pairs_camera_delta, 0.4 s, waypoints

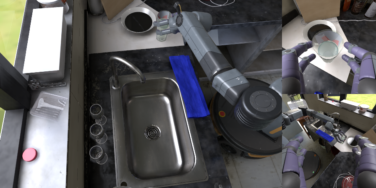R 480 -671 740, -53 82 21, -77 -57 29, 151, tips 22 -87 176, 22 87 176, -22 87 176, -22 -87 176. L 129 -370 1050, -42 -29 86, 84 -47 26, 88, tips 22 54 176, 22 -54 176, -22 -53 176, -22 53 176. Camera 1590, 2 -45 -89

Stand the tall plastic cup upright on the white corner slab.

R: position x=+0 y=+0 z=+0 | L: position x=+24 y=+17 z=-50 grip=+8 thumb thumb_x=+0 thumb_y=+4 thumb_z=+0 index index_x=+0 index_y=-4 index_z=+0 middle middle_x=+0 middle_y=-4 middle_z=+0 ring ring_x=+0 ring_y=+4 ring_z=+0
